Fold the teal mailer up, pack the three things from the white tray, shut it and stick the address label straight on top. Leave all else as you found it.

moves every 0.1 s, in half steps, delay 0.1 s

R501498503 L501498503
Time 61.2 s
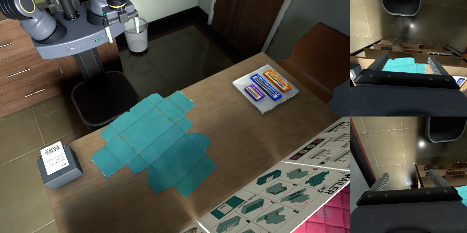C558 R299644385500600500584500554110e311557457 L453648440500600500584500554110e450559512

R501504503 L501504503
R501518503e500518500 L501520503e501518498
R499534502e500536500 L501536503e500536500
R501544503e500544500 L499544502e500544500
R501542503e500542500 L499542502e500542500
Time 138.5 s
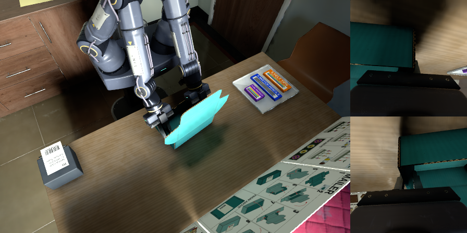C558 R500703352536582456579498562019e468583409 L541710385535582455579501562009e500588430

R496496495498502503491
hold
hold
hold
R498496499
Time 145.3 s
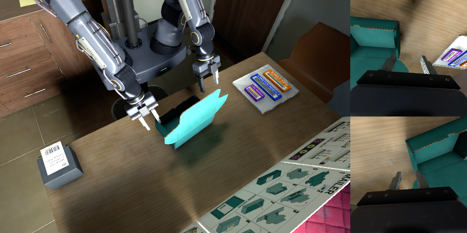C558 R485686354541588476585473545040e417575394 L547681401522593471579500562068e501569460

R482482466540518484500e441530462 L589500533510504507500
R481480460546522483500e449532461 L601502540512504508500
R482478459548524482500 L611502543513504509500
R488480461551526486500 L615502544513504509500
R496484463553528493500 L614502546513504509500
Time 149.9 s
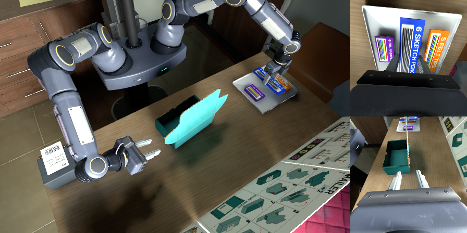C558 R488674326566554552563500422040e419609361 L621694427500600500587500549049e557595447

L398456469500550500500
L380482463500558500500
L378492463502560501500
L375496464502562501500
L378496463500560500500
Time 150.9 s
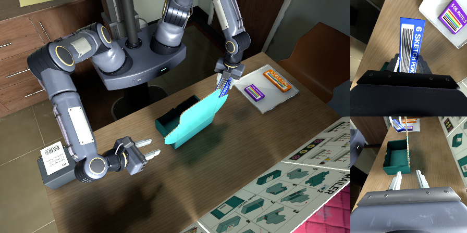C558 R488674326566554552563500422040e419610361 L557688406501600500585500447049e527574454

L397500428501532503500
L401500418502526501500e453518449
L407502413500520500500e450522445
L411502413497518501500e457526446
L413502415497516501500
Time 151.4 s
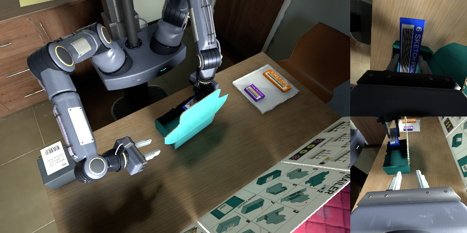C558 R488674326566554552562500422040e419610361 L529688384500600501569500428049e514579442

L427502429499514502500
L445502449499510502500
L474500475
hold
L501496503500500500500
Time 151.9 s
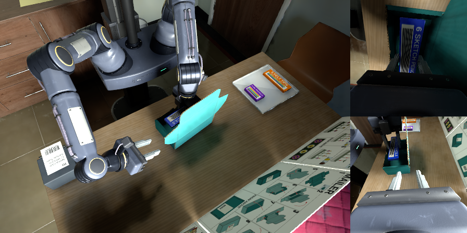C558 R488674326566554552563500422040e419609361 L517689372500600500564500423049e509584435

hold
hold
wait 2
L502500504
L504500505
hold
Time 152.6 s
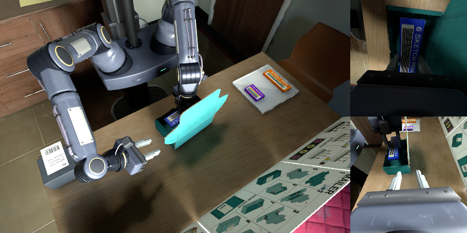C558 R488674326566554552563500422040e419610361 L517689372500600500563500423049e509583435

hold
hold
L501514503
L501532503
L501550503
L499562502
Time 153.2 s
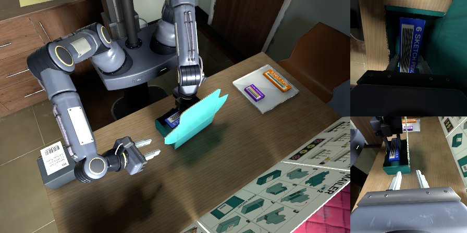C558 R488674326566554552563500422040e419610361 L517694372500600501564500423049e509586432

L499568502
L501566503
L501548503e498528474
L501530503e497520483
L501518503e498512489
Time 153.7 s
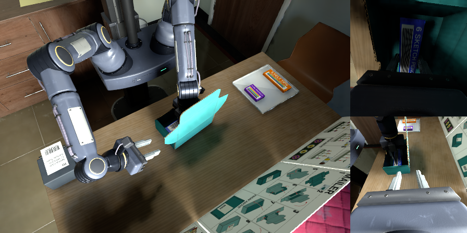C558 R488674326566554552562500422040e419610361 L517710372500600501563500423049e509594424

L501510503500500500513
hold
hold
hold
hold
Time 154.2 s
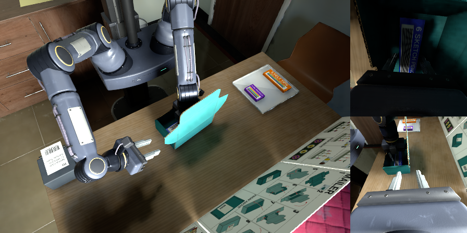C558 R488674326566554552563500422040e419609361 L517713372500600501563501423062e509595423

hold
L501470503
L501436503
L504406505
L513396513500498500500
L541412540500490500500
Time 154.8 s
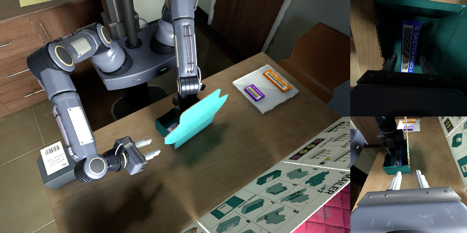C558 R488674326566554552563500422040e419609361 L518698373500600500564500423062e509585433

L569446566500480500500e527456560
L583476580500476500500e533468551
L589492587500476500500e538474547
L592498589500476500500e540480544
L591498586500476500511
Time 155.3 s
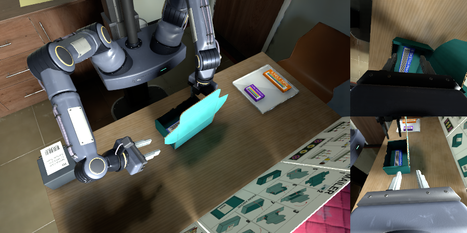C558 R488674326566554552563500422040e419610361 L538687391500600500577500436062e519576448

L595500581500472500500
L601502576501468498500
L603504562501466498500
L609508552500462500500
L614510549500458500500e545522487
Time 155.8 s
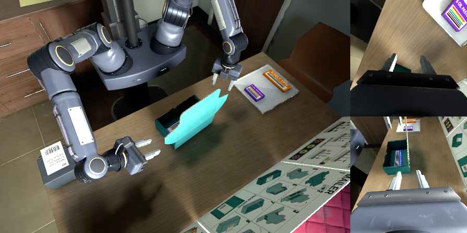C558 R488674326566554552562500422040e419610361 L566688410500600500592500462073e532575455

L614510546500458500500
L612510545501460498500
L614510549501458498500
L611510546500460500500
L614510546500460500500
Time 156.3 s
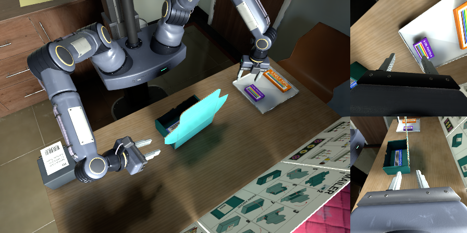C558 R488674326566554552562500422040e419610361 L598691422500600500600500501073e546584452

L616510547500458500500e561552485
L613510547499458497500e561558488
L613510547499458497500e565564496
L610510545500460500500e568572503
L591508537500468500500e559566506
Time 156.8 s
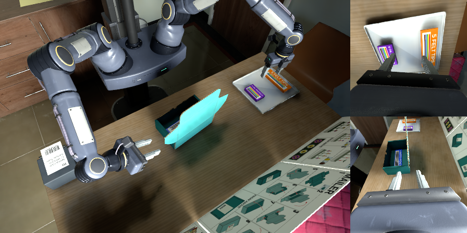C558 R488674326566554552562500422040e419610361 L630694434499600500592500540073e564600450

L564506527498476499500
L536502515499486497500
hold
hold
L499496502
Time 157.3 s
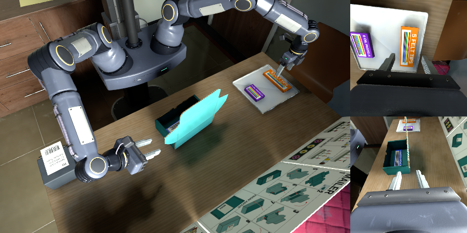C558 R488674326566554552562500422040e419610361 L642696439500600500585500553073e570607451

hold
L499502502
L496516499
L494534498
L494554498
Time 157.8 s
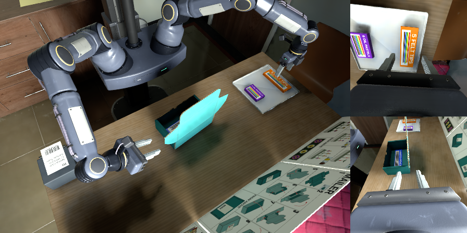C558 R488674326566554552563500422040e419610361 L641698439500600500585500553073e571608451

L496566499
L496558502
L497542501
L497522501
hold
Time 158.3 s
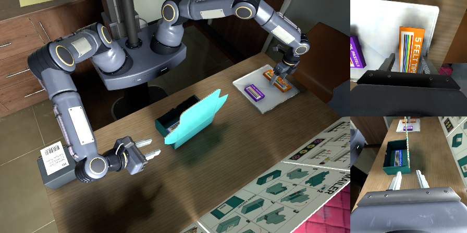C558 R488674326566554552563500422040e419610361 L641713438500600500585500553073e573615449

hold
L499498502500500500494
hold
L499498502
hold
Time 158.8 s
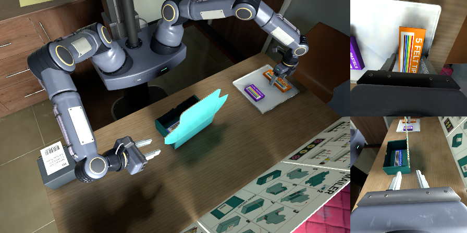C558 R488674326566554552563500422040e419610361 L641713438500600500585500553067e574615449

L500498500500500500490
L502498501
L502498504
hold
hold
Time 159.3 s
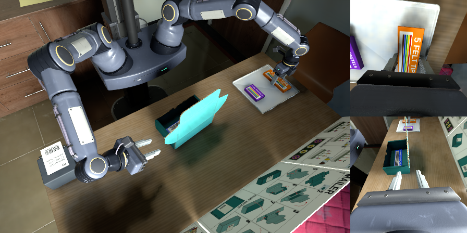C558 R488674326566554552563500422040e419610361 L641713439500600500585500553057e574615450

L499498502500500500490
hold
hold
hold
L499498502498500499492
L499494502
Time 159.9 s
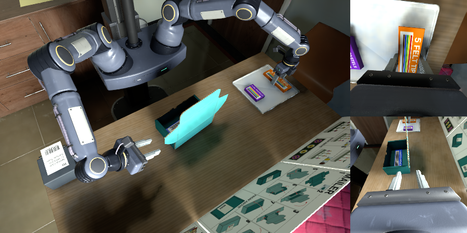C558 R488674326566554552563500422040e419610361 L641713439500600500585500553053e574615450

L499470502500500500500
L497440501
L489410498500502500500e474454499
L474396492500508500500
L441416477500524500500
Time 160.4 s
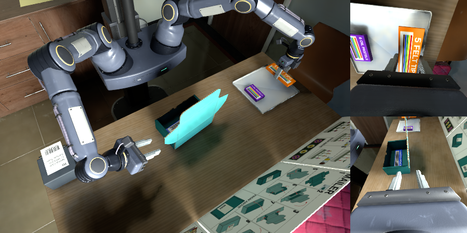C558 R488674326566554552563500422040e419609361 L639695438500600500586500550053e568604451

L409452467502536501500
L390478459502542501500
L387492460500544500500
L385496459500546500500
L385496459499546502500e440458503
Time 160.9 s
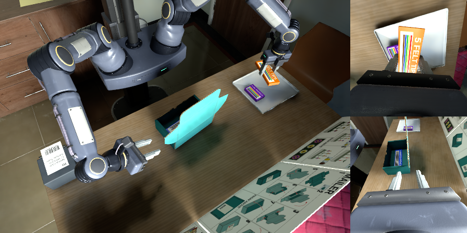C558 R488674326566554552563500422040e419610361 L611689427501600500599499514053e550586453

L383496459501546503500
L387496460502544501500
L387496460500542500500
L385496459499544502500
L385496459499546502500
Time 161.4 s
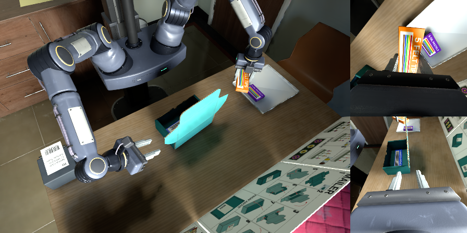C558 R488674326566554552563500422040e419610361 L579688416500600500596500470053e536576455

L389496457500544500500
L392498453500538500500e454492486
L393498444500536500500
L401500436500530500500
L408500428499524502500
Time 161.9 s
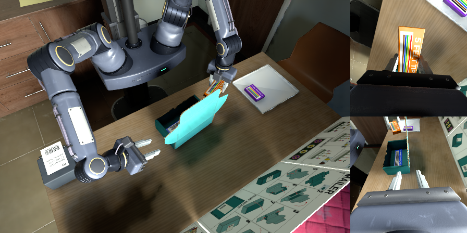C558 R488674326566554552563500422040e419610361 L549688402501600500579500438053e523574452

L410502419499520502500
L413502417499516502500e457522446
L413502417499516502500
L417502420500516500500
L432502432500514500500
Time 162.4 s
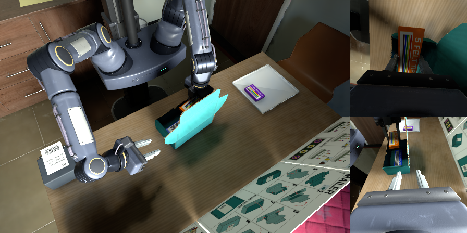C558 R488674326566554552562500422040e419609361 L524689379500600501567500426053e512580439

L449500451499510502500
L472498477497506501500
L493498496
hold
hold
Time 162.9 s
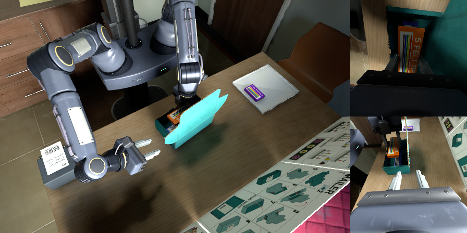C558 R488674326566554552563500422040e419609361 L517689372500600500563500422053e509583435

L502512501
L502528501
L501544503
L499554504
L501558503
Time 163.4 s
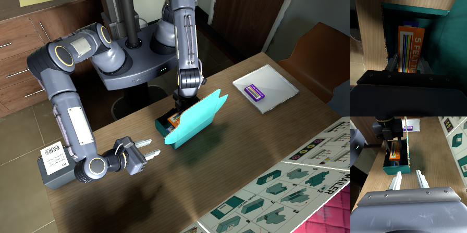C558 R488674326566554552562500422040e419610361 L517698372500600500563500422053e509587431

L501556503e499530470
L501544503e497526476
L501530503e500520483
L501518503e502512489
L501510503500500500514e500508493
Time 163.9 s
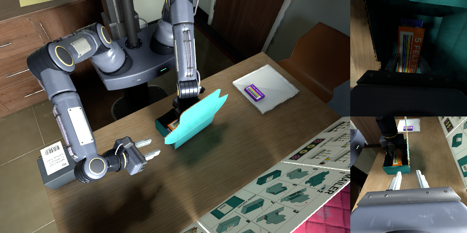C558 R488674326566554552562500422040e419609361 L517709372500600500563500422053e509593425

hold
hold
hold
hold
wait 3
L501468503
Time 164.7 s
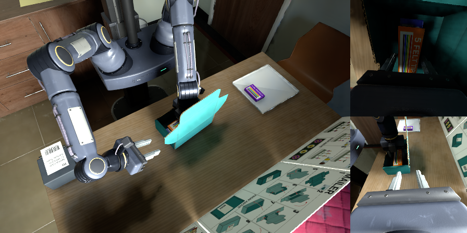C558 R488674326566554552563500422040e419610361 L517710372500600500563500422067e508593425

L502436504
L513406513500496500500
L527400528500492500500
L555426554500486500500
L580466578502478501500e533464554
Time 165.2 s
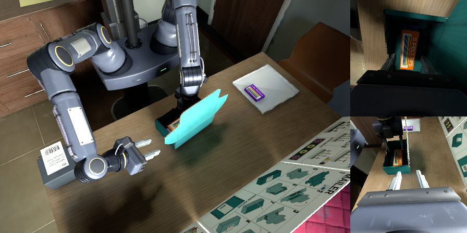C558 R488674326566554552563500422040e419610361 L522689376500600499566499425067e512581439

L592490589502474501500e537472549
L594496593500474500500e541476547
L595498591500472500500e542482545
L599500586500468500507e542488538
L604506571501460498500e541500518
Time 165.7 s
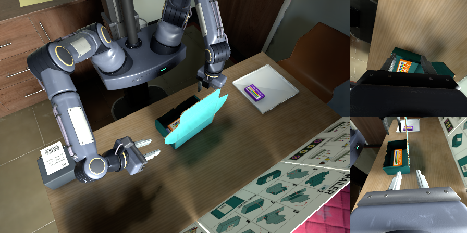C558 R488674326566554552563500422040e419610361 L548687400499600500583500445067e524574452

L610510555501448498500e540512498
L610512538500440500500e538522483
L610514531500436500500
L607516527501438498500
L606516526501438498500
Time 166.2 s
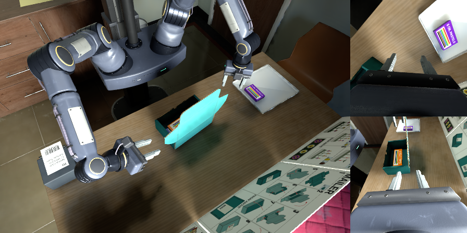C558 R488674326566554552562500422040e419610361 L578691411499600500600501495067e535580448

L606516526500438500500
L601516525498440499500
L588514523498448499500
L564510517500462500500
L532504510500480500500
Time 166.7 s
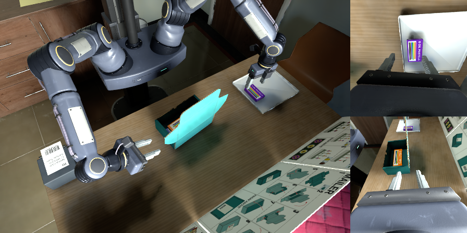C558 R488674326566554552562500422040e419610361 L605695417499600500588501547074e548591443

L509500504
hold
hold
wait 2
L497498501
hold
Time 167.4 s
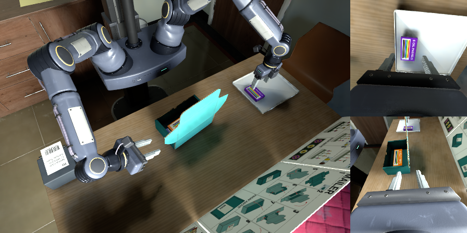C558 R488674326566554552563500422040e419610361 L607695417499600500585501552074e548591443

L497498501
hold
hold
hold
L499516502500498500487e501512484
L500536500
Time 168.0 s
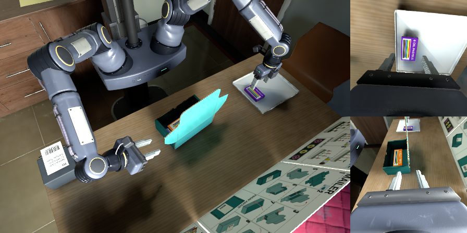C558 R488674326566554552563500422040e419609361 L607695417499600500585501552074e548592441

L500556500
L499566502
L499558502
L499542502
L499522502
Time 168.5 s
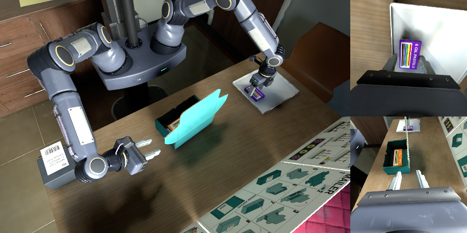C558 R488674326566554552562500422040e419609361 L607711417499600500585501553061e553600437

hold
hold
L499498502500500500487
hold
hold
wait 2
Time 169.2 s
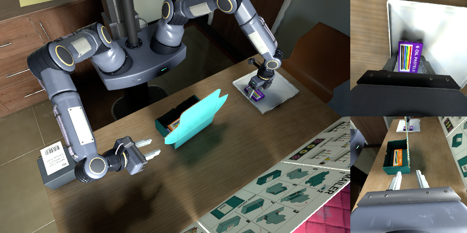C558 R488674326566554552563500422040e419609361 L607713417499600500585501553056e553601437

hold
hold
L499498502498500499491
hold
hold
L499470502
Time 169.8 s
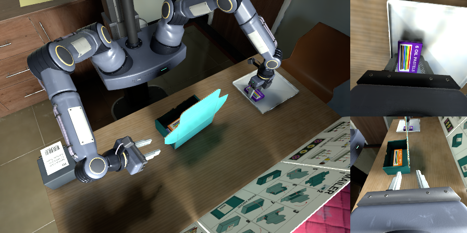C558 R488674326566554552563500422040e419609361 L607713417500600500585500553055e553600437

L499438502
L491410499500506500500
L478398497502514501500e455448523
L448420491503532499500
L421450485500550500500
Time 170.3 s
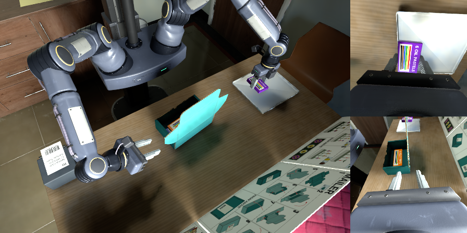C558 R488674326566554552563500422040e419610361 L601692416500600500591500542055e543587444

L407474483500558500500
L407492483500558500500
L406498482500560500500
L406496482500560500500
L404494481500560500500
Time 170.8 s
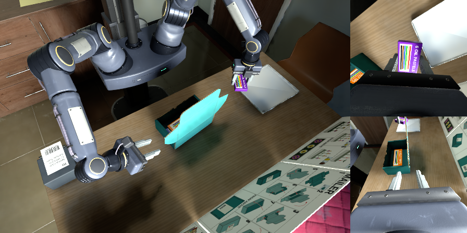C558 R488674326566554552563500422040e419610361 L576688411500600500599500486055e533577452

L405496479502560501500e467484509
L399498470501558503500e464490500
L395498458499552502500e465494491
L401498443500542500500
L405500431500532500500
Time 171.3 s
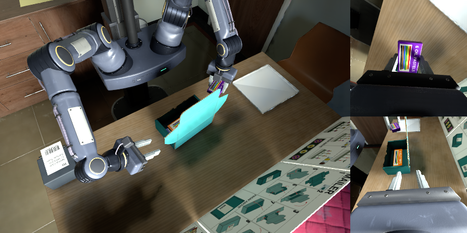C558 R488674326566554552563500422040e419610361 L548688401500600500579500439055e523574451

L412502423500522500500
L414502420499518502500
L417502420499516502500
L418502421499516502500e457532449
L433502435497514501500
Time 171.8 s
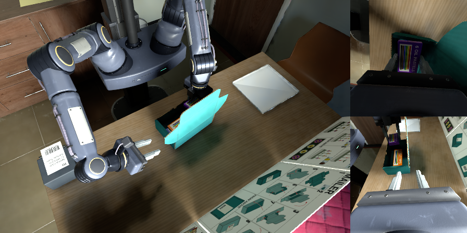C558 R488674326566554552562500422040e419610361 L524689379500600501567501426055e512581439

L447500450497510501500
L475498476500504500500
L493500496500502500500
hold
hold
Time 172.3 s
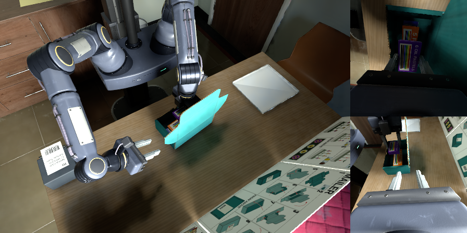C558 R488674326566554552563500422040e419610361 L517689372500600500563500422055e508584435

hold
hold
L503498502
L505498503
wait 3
R513498513 L501516503
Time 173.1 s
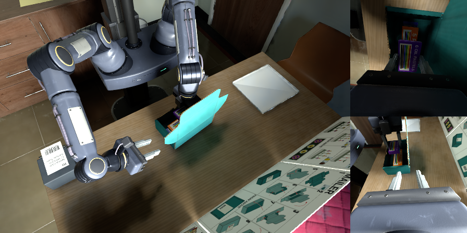C558 R488674326566554552563500422040e419610361 L517689372500600500563500422055e508584435

R526500525 L501536503
R540500534 L501556503
R547500541 L501564503
R552500545 L499552502
R552500545 L501532503
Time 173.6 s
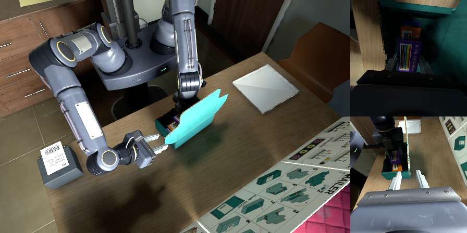C558 R498674334566554552563500422040e423606363 L517702372500600501563501422055e509590428

R552500548 L501518503
R549500545499500502460 L501510503500500500513
R542500538
R531500526 L501506503499500502500
R516500516
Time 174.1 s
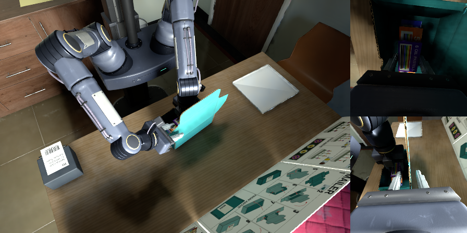C558 R511675344565555552563500422040e428603365 L517706372500600501563500422068e509591427

R504498508
hold
hold
hold
hold
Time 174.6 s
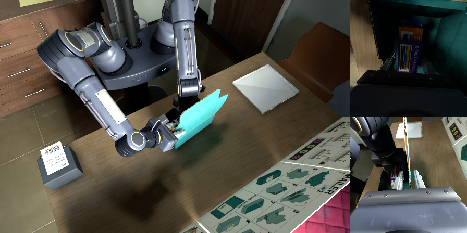C558 R512675345565555552563500422013e428603365 L517706372500600500563500422068e509591427

hold
hold
L499470502
L502438504499500502482
L516416516494500506500e515454549
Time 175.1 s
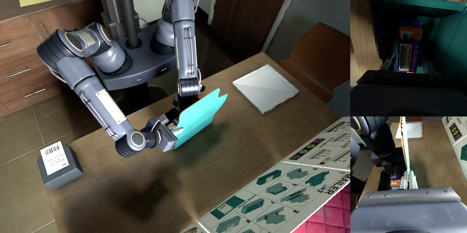C558 R512675345565555552563500422003e428603365 L517702372500600500563500423068e510588430

L532410531489500512500
L553432550483500522500
L573462567477500530500
L584478572471500536500
L585478567468500536500
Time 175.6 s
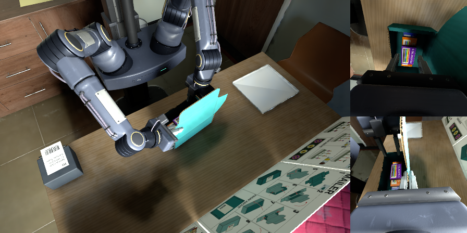C558 R512675345565555552563500422003e428603365 L531685384481597485563501422050e533576453

L584476554466500540500e600512580
L584476537466500542500
L589474519463500545500
L591474501463500545500
L589480468467500538500
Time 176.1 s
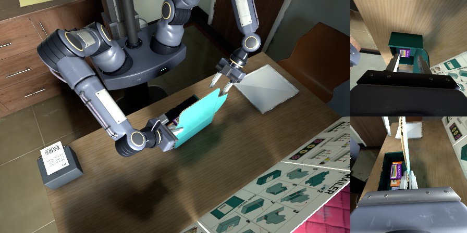C558 R512675345565555552563500422003e428603365 L555678393446572456563501423050e558584468

L578488435475500526500
L555496426487500515500
L527500436
L493500447
L466500460
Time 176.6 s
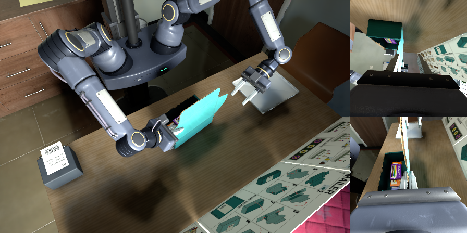C558 R512675345565555552563500422003e428603365 L570676377435554447563501422050e568599458

L455498491
L453498519
L450498527e483472515
L443500520e482476509
L438500506e483482503
